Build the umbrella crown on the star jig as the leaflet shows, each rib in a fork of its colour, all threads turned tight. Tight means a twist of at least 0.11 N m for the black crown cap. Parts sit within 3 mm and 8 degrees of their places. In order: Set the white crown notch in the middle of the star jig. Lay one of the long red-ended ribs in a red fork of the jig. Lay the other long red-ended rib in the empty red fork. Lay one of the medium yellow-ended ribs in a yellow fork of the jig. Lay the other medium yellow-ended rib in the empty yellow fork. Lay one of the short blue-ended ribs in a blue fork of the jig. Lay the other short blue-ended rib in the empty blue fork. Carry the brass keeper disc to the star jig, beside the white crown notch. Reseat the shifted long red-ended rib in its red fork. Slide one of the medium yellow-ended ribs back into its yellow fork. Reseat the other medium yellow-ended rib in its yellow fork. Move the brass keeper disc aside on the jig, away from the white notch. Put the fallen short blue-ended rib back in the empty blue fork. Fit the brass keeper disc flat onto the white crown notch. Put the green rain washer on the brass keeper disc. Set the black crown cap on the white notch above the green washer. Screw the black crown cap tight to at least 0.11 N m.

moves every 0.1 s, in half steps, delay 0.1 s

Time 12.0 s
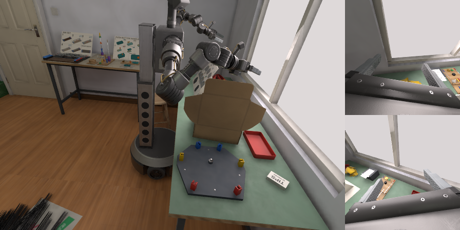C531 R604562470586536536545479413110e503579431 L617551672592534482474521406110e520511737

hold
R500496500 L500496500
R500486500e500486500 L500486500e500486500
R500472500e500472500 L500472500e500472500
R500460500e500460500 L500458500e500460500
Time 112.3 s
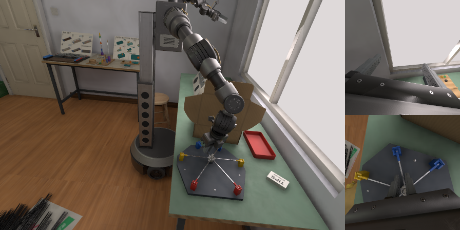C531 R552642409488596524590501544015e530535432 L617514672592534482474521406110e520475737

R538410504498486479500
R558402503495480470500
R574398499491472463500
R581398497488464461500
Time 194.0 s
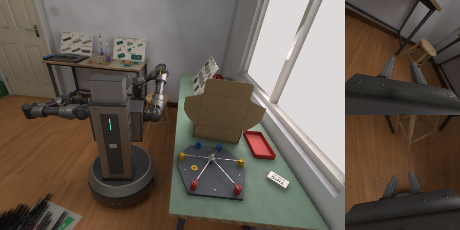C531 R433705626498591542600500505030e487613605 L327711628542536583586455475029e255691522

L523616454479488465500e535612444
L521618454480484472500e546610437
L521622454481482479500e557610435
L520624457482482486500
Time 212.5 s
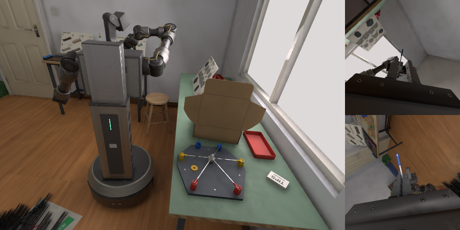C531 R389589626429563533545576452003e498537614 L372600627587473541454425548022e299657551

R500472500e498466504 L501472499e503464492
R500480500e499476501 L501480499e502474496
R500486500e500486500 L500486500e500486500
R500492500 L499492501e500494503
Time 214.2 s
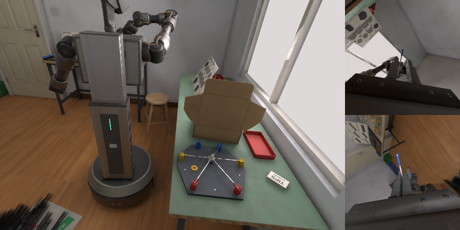C531 R389567626429563533545576452003e498515614 L373578627587473541454425548022e299635551

R500458500e499456501 L500458500e501456499
R500456500e500456500 L500456500e500456500
R500454500e500456500 L499454499e499456501
R500456500e500456500 L499456499e500458500
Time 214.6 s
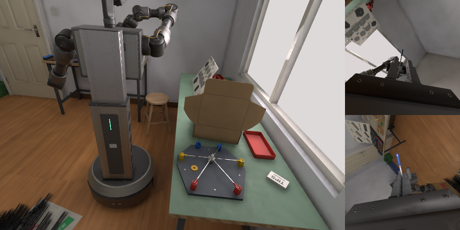C531 R389558626429563533545576452003e498506614 L372569627587473541454425548022e299626551

R500456500e500456500 L500456500e500458500
R500456500e500456500 L500456500e500456503
R500456500e500458500 L500456500e500456500
R501458499e500458500 L501458499e500458500
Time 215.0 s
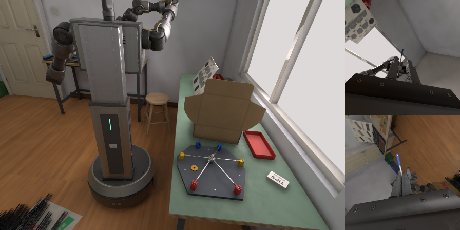C531 R389549626429563533545576452003e498496614 L372559627587473541454425548022e299617551

R501460499e500460500 L501460499e501458499
R500458500e500458500 L500458500e500458500
R500458500e499458501 L500458500e500458500
R500456500e500456500 L500456500e500456500
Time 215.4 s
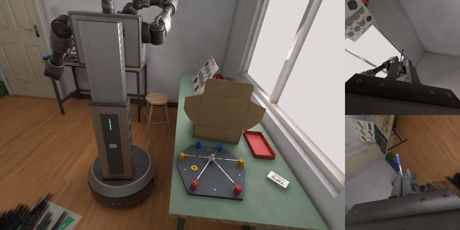C531 R389540626429563533545576452003e498488614 L372551627587473541454425548022e299608551

R500456500e500456500 L500456500e500456500
R500456500e500456500 L500456500e500456500
R500456500e500456500 L500456500e500456500
R500458500e500458500 L501458499e500458500
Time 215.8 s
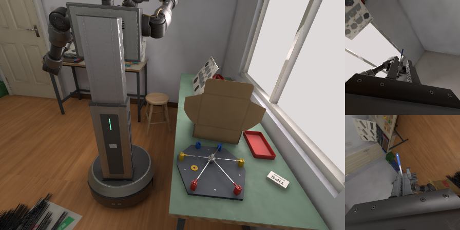C531 R389531626429563533545576452003e498478614 L372541627587473541454425548022e299599551

R500462500e499460501 L501462499e501460499
R501470499e498466504 L500470500e503462492
R501480499e498476504 L500480500e503474494
R500492500 L500492500
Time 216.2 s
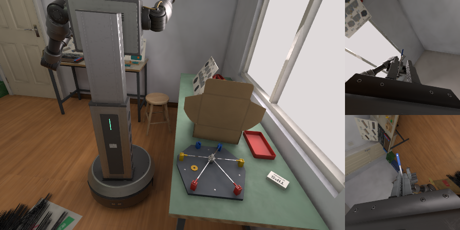C531 R389524626429563533545576452003e498471615 L372535627587473541454425548022e300591550

hold
hold
hold
hold
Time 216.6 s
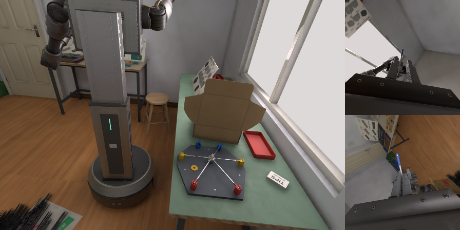C531 R389524626429563533545576452003e497471615 L372535628587473541454425548022e300591550

hold
B501500497
B504500492
B507500485
B511500478
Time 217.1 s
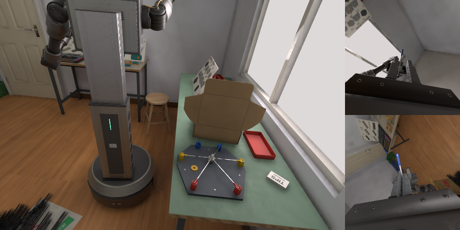C531 R390524627430563534544576452003e500471615 L374535629587473540455425548022e300591554

B514500471
L503500503 B516499465
R504500501 B519499459
L503498500 B522499454
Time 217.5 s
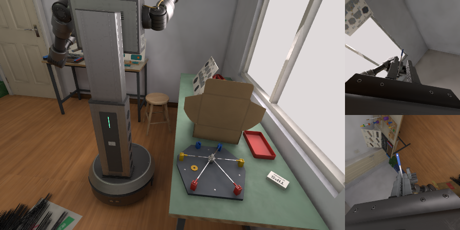C531 R401524635433563540540576448003e510471612 L385535639591473532459425552022e305591572

B525499450
L503500502 B527499444
B529498438
B531498433
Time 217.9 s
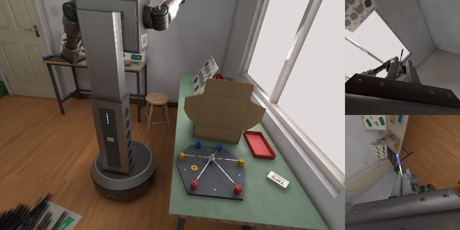C531 R421524647440563550531576442003e526471606 L406535653595473517468425558022e318591601

B533498431
B535498428
R503498499500502500500 L503500499 B537497423
B538497421
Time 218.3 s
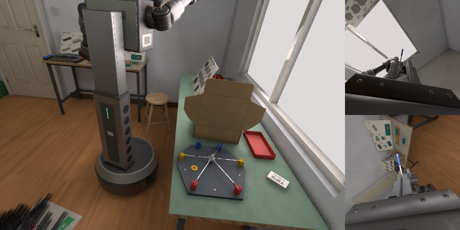C531 R451524657453563562518576437003e545471595 L437535666596473497481425564022e340591635

B540497418
R502500499 B540497418
B540497415
B541496415
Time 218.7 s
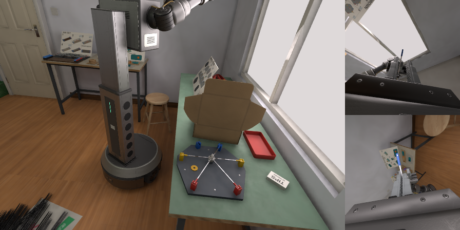C531 R487524661470563572501576434003e562471577 L476535672592473473498425566022e375591667

B541496415
B541496415
B540496417
B539497420
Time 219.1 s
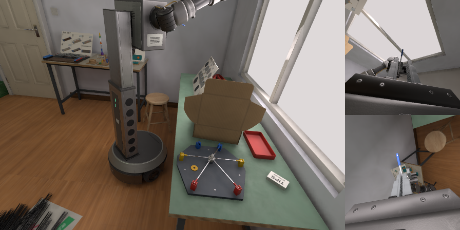C531 R524524654489563577484576436003e575471554 L517535669582473450515425565022e417591689

B539497421
B538497421
B537497423
B535497428
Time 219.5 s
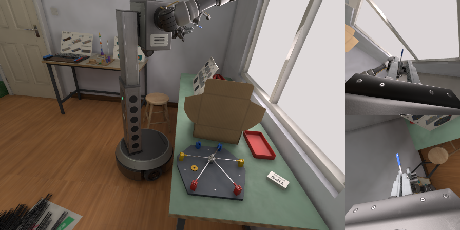C531 R557524640508563577469576442003e582471531 L553535656568473432530425559022e461591700

B533497432
B531497436
B528497441
L496498501 B526498446
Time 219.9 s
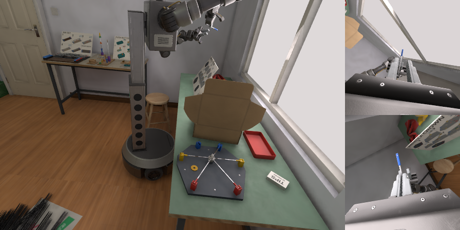C531 R581524622524563574458576450003e583471511 L581535638552473419542425552022e499591701

B524498453
B522498457
R498500501 B519498461
B516498467
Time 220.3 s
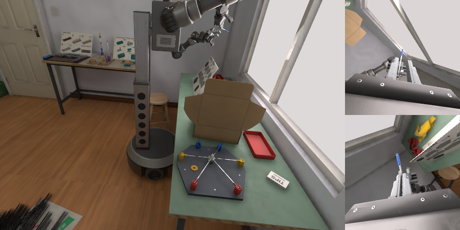C531 R596524607535563570451576456003e582471497 L598535623540473412549425545022e524591697

B513499475
R496498501 L496498501 B509499481
B506499486
R496498504 L497498506 B504499490
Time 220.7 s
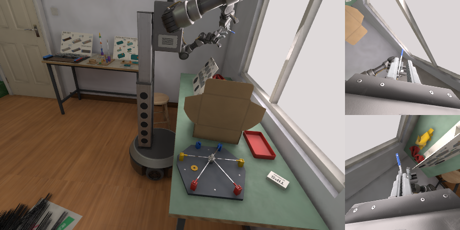C531 R602524598539563567448576460003e581471491 L605535614533473410552425542022e535591694

L497500503
R500500500500498500500
hold
hold
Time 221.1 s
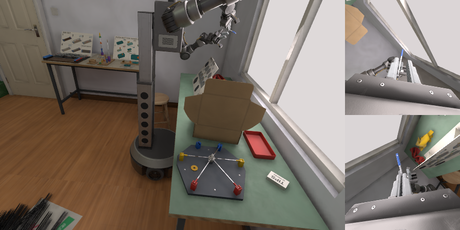C531 R603524598540563567448575460003e581471490 L606535614533473409552425541022e536591694

hold
hold
hold
hold
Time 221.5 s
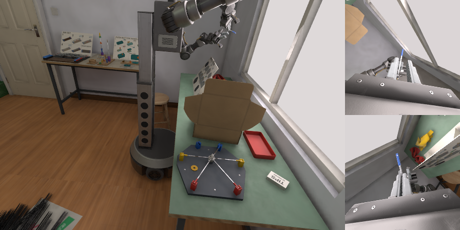C531 R603524597540563567448576460003e581471490 L606535613532473409552425541022e536591694

hold
R522508463498520511500 B500500500
R548518425497542521500
R561524399499552526500
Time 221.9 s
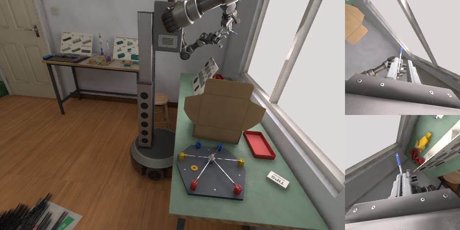C531 R608526590544566560437571468003e579471487 L606535614532473409552425541022e536591694

R563526387500552524500e479498454
R559526383501550520500e477502447
R554524382501548517500e476508446
R550524381502546515500e476516443
